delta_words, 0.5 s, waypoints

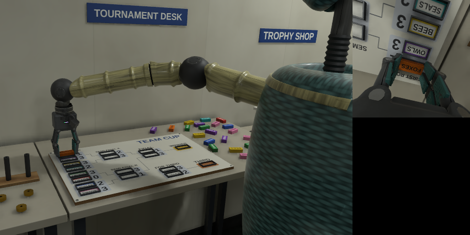R -396 518 1206, 0 100 0, -87 0 -50, 56. Base. Camera 545, 2 29 96, 100 -5 0

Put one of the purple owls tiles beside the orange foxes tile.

R up 3 open 14 B500500500
